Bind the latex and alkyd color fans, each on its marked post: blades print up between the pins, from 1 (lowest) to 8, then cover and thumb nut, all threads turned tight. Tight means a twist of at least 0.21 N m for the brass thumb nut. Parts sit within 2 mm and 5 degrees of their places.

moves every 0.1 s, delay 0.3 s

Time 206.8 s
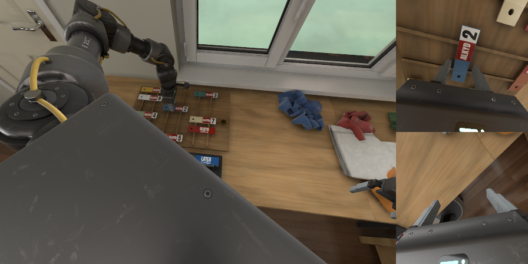C560 R642644266500600500577500436110e646550211 L465674391500600500489500401050e426561370 E540560

L501515499
L500507500
hold
L500500499
L500500499500500500478
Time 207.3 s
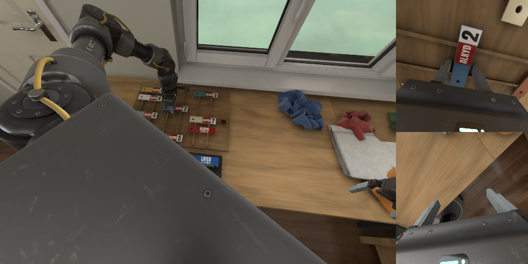C560 R642644266500600500577500436110e646550211 L465678390500600500489500401050e428564369 E540560

hold
hold
hold
hold
hold
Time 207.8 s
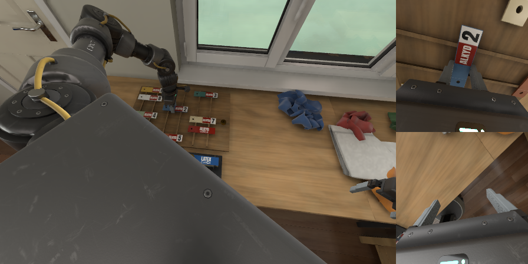C560 R642644266500600500577500436110e646550211 L465679390500600500489500401037e428564370 E540560

L500493500
L500484499
L503470493
L505462483
L512467465e490481499
L518478449
L521489439
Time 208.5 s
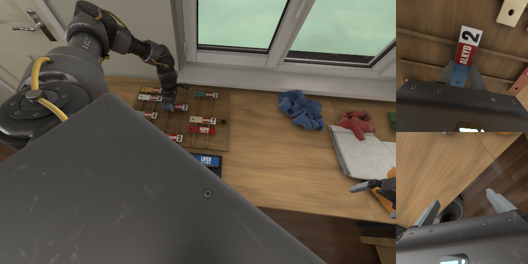C560 R642644266500600500577500436110e646550211 L465673389500600500489500401037e425560369 E540560

L521497437
L521500436
L522500436e537510507
L522500436e546511508
L523500436e557515506
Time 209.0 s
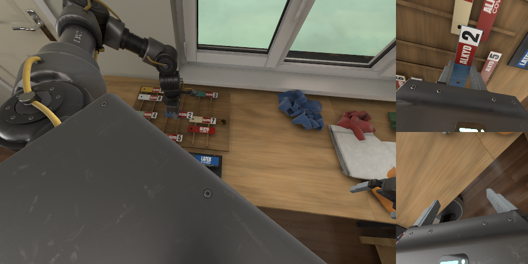C560 R642644266500600500577500436110e646549211 L474662365500600500489500401037e425556370 E540560

L522500436e566518503
L521500438
L519500442
L518500446
L518500449
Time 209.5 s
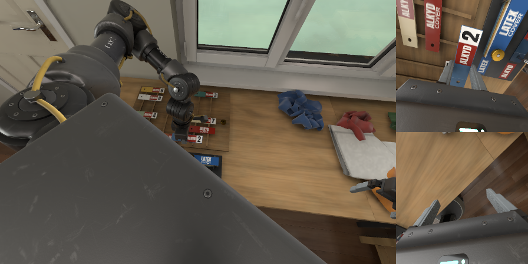C560 R642644266500600500577500436110e646550211 L484662335500600500489500401037e450563373 E540560

L517500450e585513463
L516501452e586503454
L515503456e575502450
L511506468
L506508481
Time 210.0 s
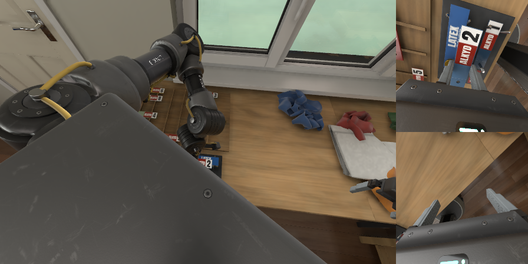C560 R642644266500600500577500436110e646550211 L495662304500600500488500401037e492573362 E540560

L501506493
hold
hold
hold
L501502500
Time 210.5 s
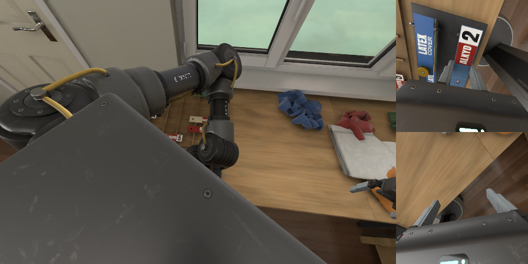C560 R642644266500600500577500436110e646550211 L500665290500600500489500401037e514576346 E540560

L500505500
L499507500
L499509500
L500514500
L500519500
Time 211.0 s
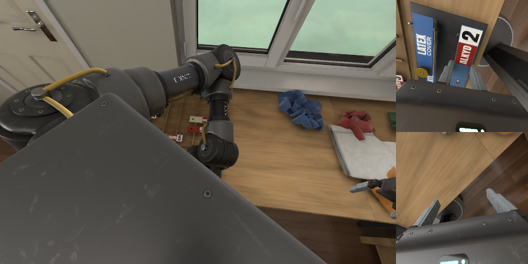C560 R642644266500600500577500436110e646550211 L500666290500600500489500401037e513577347 E540560

L500521500
L500520500
L500515500
L500508500
hold
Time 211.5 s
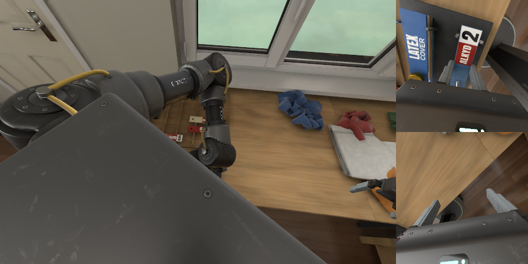C560 R642644266500600500577500436110e646550211 L499674290500600500489500401037e508584348 E540560

hold
L500500500500500500513
hold
hold
hold
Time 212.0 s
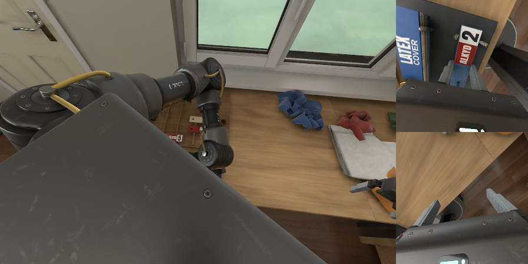C560 R642644266500600500577500436110e646550211 L500678290500600500489500401037e505588348 E540560

L500499500
L500493500
L500485500
L500472502
L500463507
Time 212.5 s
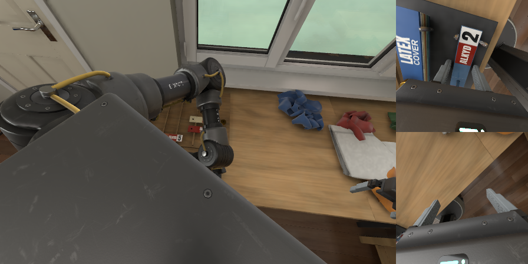C560 R642644266500600500577500436110e646550211 L500678290500600500489500401050e505588348 E540560

L502467522
L503479538e468464535
L502490548500500501500
L502496551
L503499552
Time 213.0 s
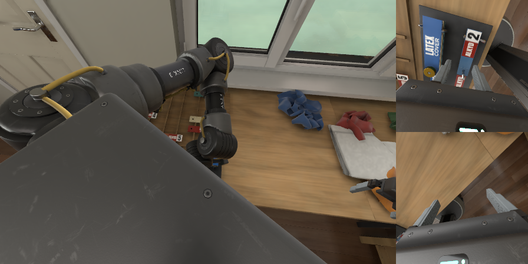C560 R642644266500600500577500436110e645550212 L500663296500600500488500401050e508575352 E540560

L504500553
L505502557
L504503562e451484514
L504505566e459487509
L504507565e468490506
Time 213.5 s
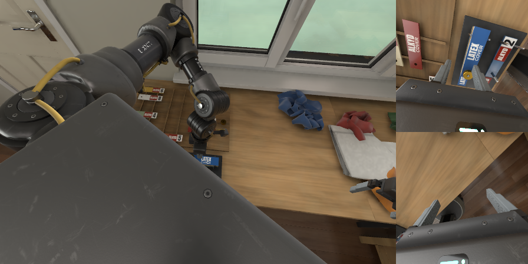C560 R642644266500600500577500436110e646550211 L502662322499600500488500401050e480563369 E540560

L505508563
L505508564
L505508564e488508500
L504509564e493510499
L504509564e506507499
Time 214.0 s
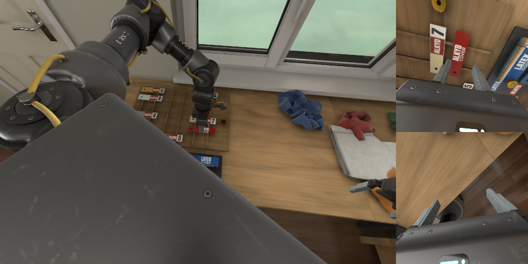C560 R642644266500600500577500436110e646550211 L504665352500600499488499401050e461558373 E540560

L504509565e515505498
L505508564e524508497
L505508563
L505508557
L504508549
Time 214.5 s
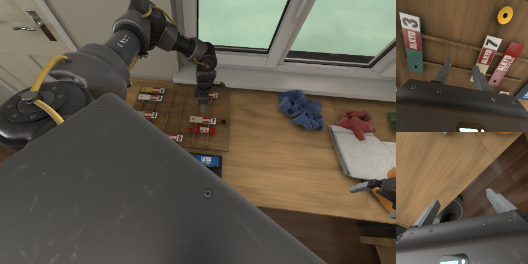C560 R642644266500600500577500436110e646550211 L506670389500600499488499401050e461561373 E540560

L503506537
L503504524
L502502512
L501501504e509509494
hold
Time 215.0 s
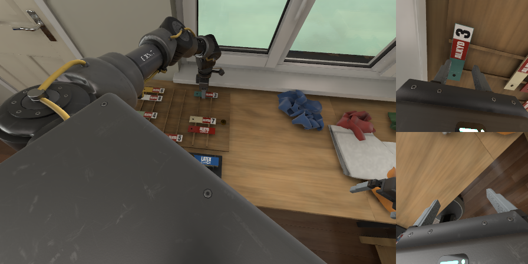C560 R642644266500600500577500436110e646550211 L508673414500600499488499401050e479570367 E540560

hold
L500509500
L500517499
L501515499
L501507500
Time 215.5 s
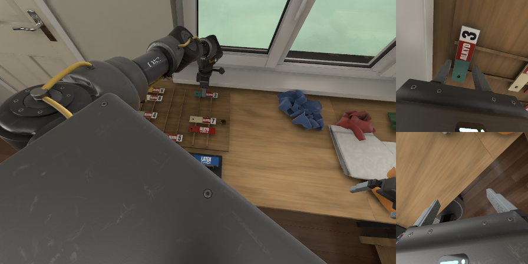C560 R642644266500600500577500436110e646550211 L508674416500600500488500401050e484575365 E540560

hold
L499501500
hold
L500500500500500500478
hold
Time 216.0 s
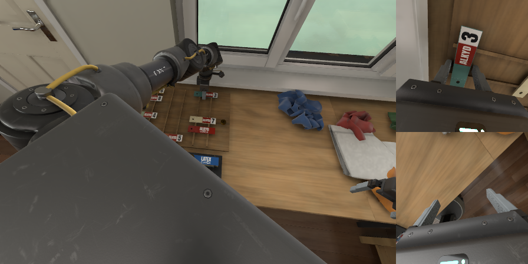C560 R642644266500600500577500436110e646550211 L508679416500600500488500401050e488581361 E540560

hold
hold
hold
hold
hold
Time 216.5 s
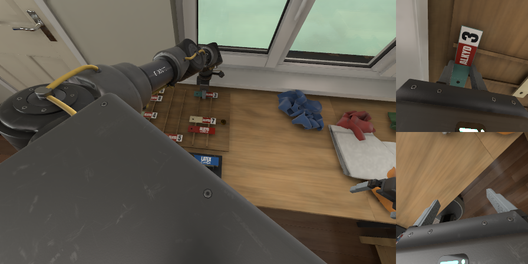C560 R642644266500600500577500436110e646550211 L508679416500600500488500401037e488581361 E540560

hold
L500493500
L499484498
L498473492500499500500
L499463484
L498466471
L497478457499501500500
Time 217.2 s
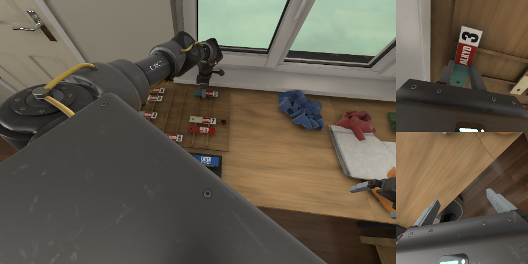C560 R642644266500600500577500436110e646550211 L508675416500600500489500401037e485578363 E540560

L497488447
L496494440
L495498433
L495500429499500500500e480500501
L495501428
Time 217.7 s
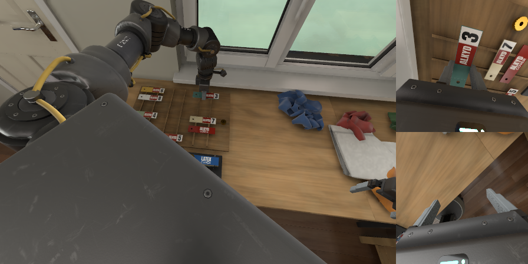C560 R642644266500600500577500436110e646550211 L507662397500600501489501401037e462562373 E540560

L494501429
L495502429
L494502429
L495501429
L495501430e531513495
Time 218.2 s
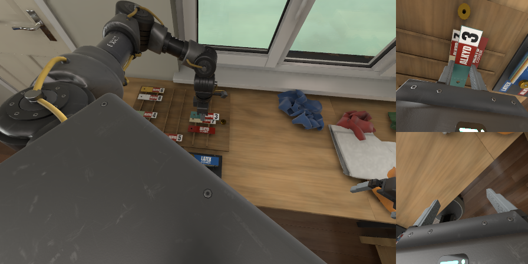C560 R642643266500600500577500436110e646549211 L505661362500600501488501401037e453563373 E540560

L495501431e544510493
L495501433e558504489
L495500437e565505483
L496499442e567508476
L496500445e571507468
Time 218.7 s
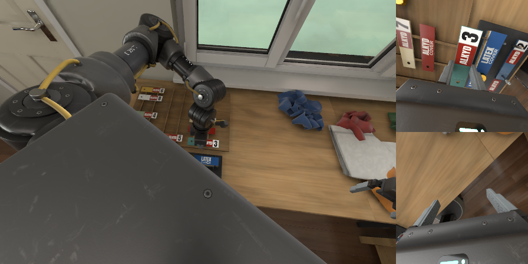C560 R642644266500600500577500436110e646550211 L502662326500600501489501401037e466569371 E540560

L496502448e573506460
L496503452e570504453
L497506465e548507462
L499508480e523508478
L499507492
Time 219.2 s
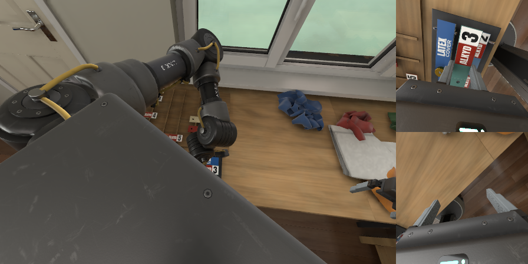C560 R642644266500600500577500436110e646550211 L501663300500600500488500401037e501573357 E540560

hold
L499500501
hold
hold
hold
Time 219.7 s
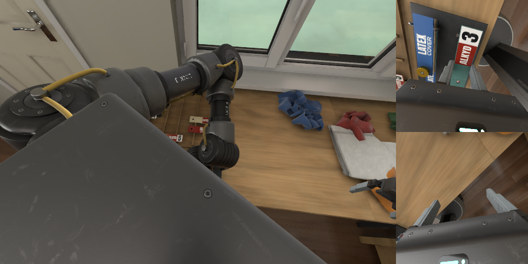C560 R642644266500600500577500436110e646550211 L500666290500600500488500401037e514576345 E540560

hold
L499500501
hold
hold
L500500500
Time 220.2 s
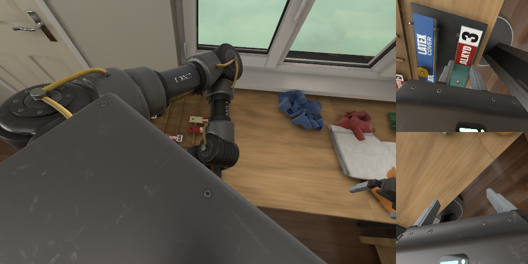C560 R642644266500600500577500436110e646550211 L500665290500600500489500401037e514576346 E540560

L500502500
L500505500
L500507500
L499508500
L499512500
L500517500
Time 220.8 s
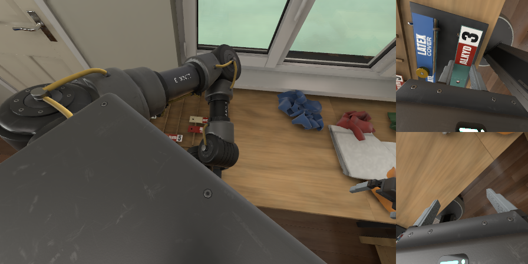C560 R642644266500600500577500436110e646550211 L500666290500600500489500401037e513577346 E540560

L500520500
L500518501
L500513500
L500507500
L500503500
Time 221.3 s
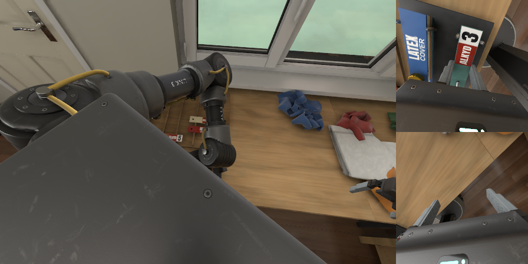C560 R642644266500600500577500436110e646550211 L500675290499600500488500401037e508583347 E540560

hold
hold
L500500500500500500513
hold
hold
hold
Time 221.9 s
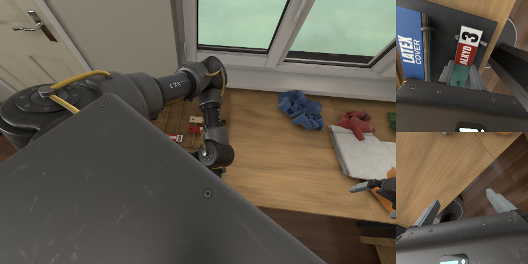C560 R642644266500600500577500436110e646550211 L500677290500600500488500401037e506586348 E540560

L500496500
L500489500
L500477501
L499464504
L495464516
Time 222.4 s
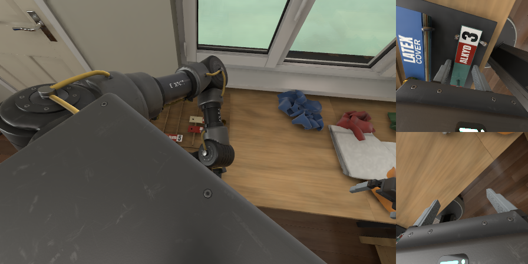C560 R642644266500600500577500436110e646550211 L500677290500600500488500401050e506586348 E540560

L490476532
L482489543
L474497546e428486544
L468500544e419489538
L465501540e405497531
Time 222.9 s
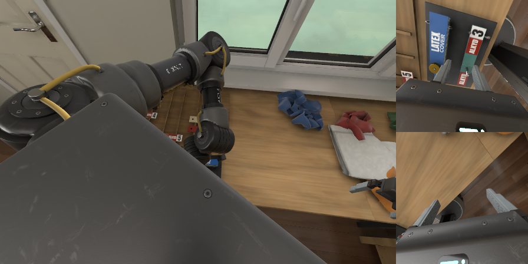C560 R642644266500600500577500436110e645550212 L497662299500600500488500401050e505573354 E540560

L462502541e391500521
L456505545e385495508
L453507549e387487496
L452509549e397484485
L453509549e411483478
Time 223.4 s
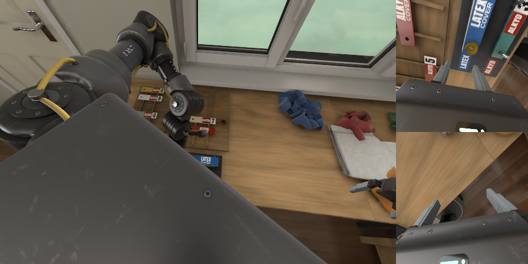C560 R642644266500600500577500436110e646550211 L482662319500600500488500401050e460569372 E540560

L454509548e428485474
L454509549e440487473
L454509548e454490475
L454509549e465491479
L454509549e474493483
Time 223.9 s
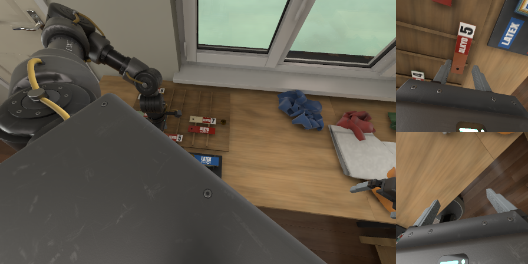C560 R642644266500600500577500436110e646550211 L455667347500600500489499401050e412561364 E540560

L456508547e483495488
L459508544e490500492
L467507535
L477505524
L488502513
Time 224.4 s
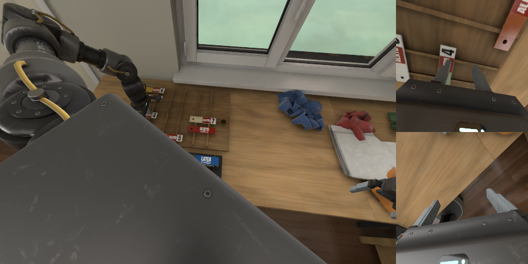C560 R642644266500600500577500436110e646550211 L434671369500600499489499401050e395557354 E540560

L495500505
hold
hold
hold
L500509500
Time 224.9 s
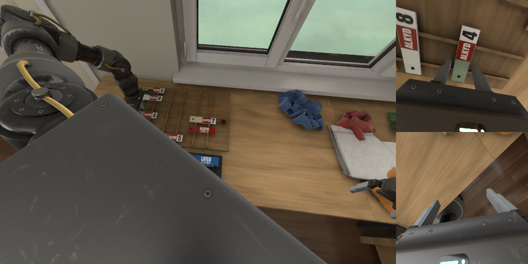C560 R642644266500600500577500436110e646550211 L423673380500600500488500401050e393557353 E540560

L500517500
L500515499
L500507500
hold
hold
L500499500500500500478
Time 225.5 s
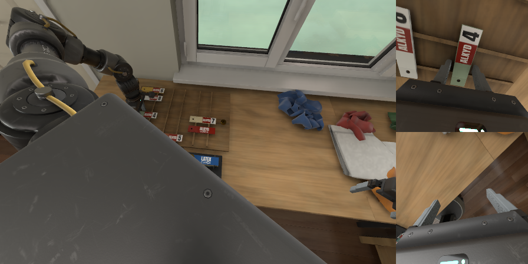C560 R642644266500600500577500436110e646550211 L423678380500600500488500401050e396559354 E540560

hold
hold
hold
hold
hold
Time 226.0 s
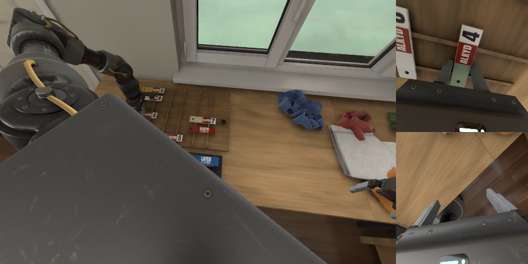C560 R642644266500600500577500436110e646550211 L423679380500600500488500401043e396560355 E540560

L500493500
L501484499
L506471494
L512463486
L525467473
L537478461
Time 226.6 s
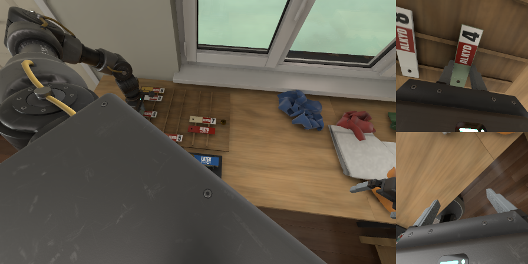C560 R642644266500600500577500436110e646550211 L424676380500600500488500401037e394558353 E540560

L544490454
L546497452
L546500451e531508523
L545500451
L546499452
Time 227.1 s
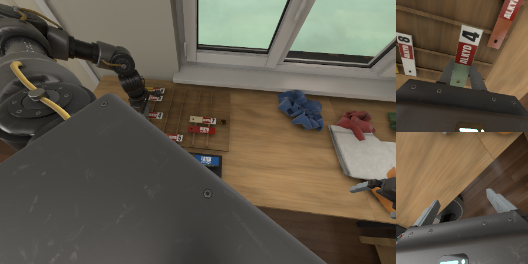C560 R642644266500600500577500436110e646550211 L438662366500600500489500401037e391555352 E540560

L546500451
L546500452e573521527
L546500451e588522523
L546500451e601521516
L545500452e608521504
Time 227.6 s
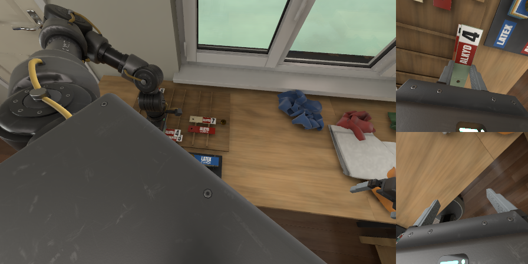C560 R642644266500600500577500436110e646550211 L459662343500600500488500401037e414562365 E540560

L542499456500500500500e604517492
L538500457e602508483
L533500459e596500474
L530500459e588499466
L524500457e583498457
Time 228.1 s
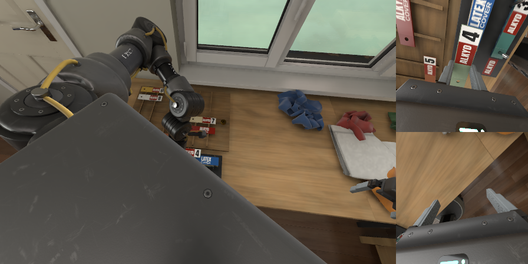C560 R642644266500600500577500436110e646550211 L484662316500600500488500401037e464573370 E540560

L518502458e572500453
L510506468
L504509482
L500507493
hold
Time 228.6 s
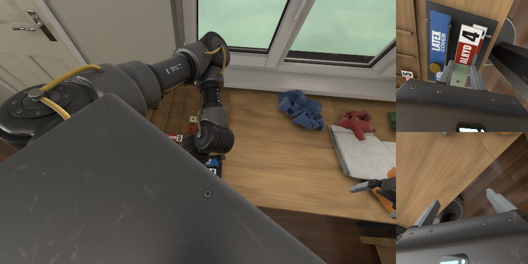C560 R642644266500600500577500436110e646550211 L498663295500600500488500401037e509573351 E540560

hold
hold
hold
hold
L500502501
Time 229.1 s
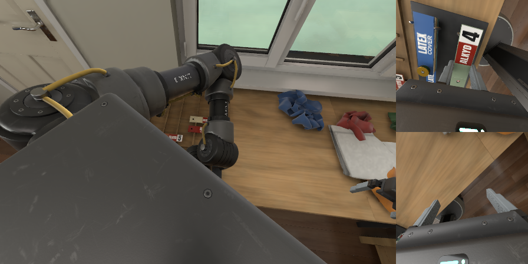C560 R642644266500600500577500436110e646550211 L499665290500600500488500401037e514576346 E540560

L500504501
L500507500
L500508500
L500512500
L500515500
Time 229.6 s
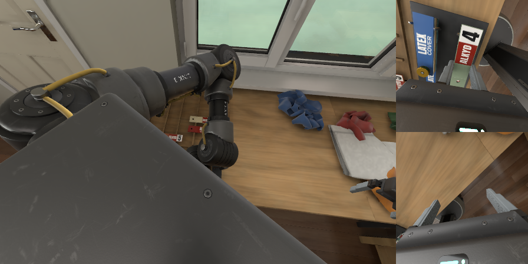C560 R642644266500600500577500436110e646550211 L499666290500600500488500401037e513577346 E540560

L499517500
L500516500
L500512500
L500507500
hold
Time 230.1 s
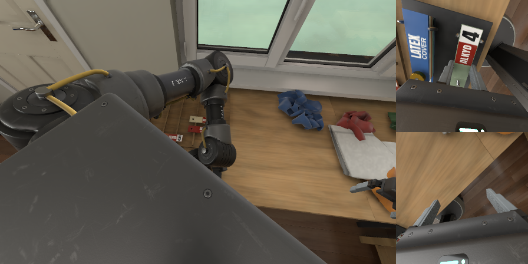C560 R642644266500600500577500436110e646550211 L499673290500600500488500401037e509583347 E540560

hold
hold
L500500500500500500513
hold
hold
hold
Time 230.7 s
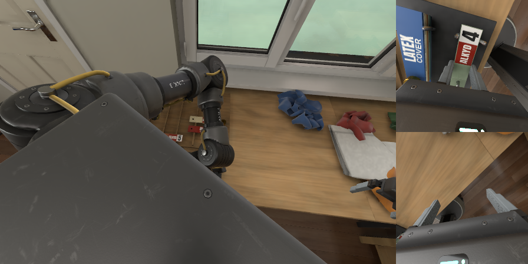C560 R642644266500600500577500436110e646550211 L499676290500600500488500401037e506586348 E540560

L500499500
L500494500
L500485500
L499473502
L498465507
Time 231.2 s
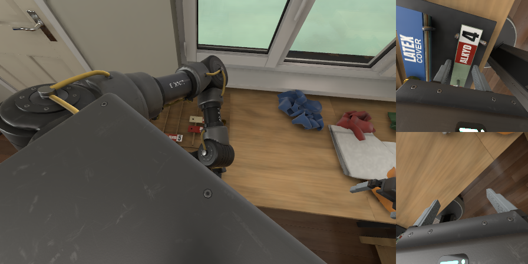C560 R642644266500600500577500436110e646550211 L499676290500600500488500401050e506586348 E540560

L494471521
L488483535
L480494542
L474499543
L470501540e422490535
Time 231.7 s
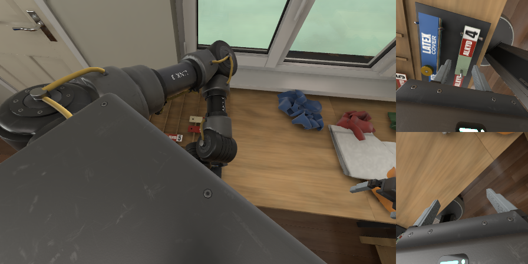C560 R642644266500600500577500436110e645550212 L498663294500600500488500401050e509574351 E540560

L468502539
L466505541e399497519
L463510544e390501507
L460515546e395498496
L459519546e411494487
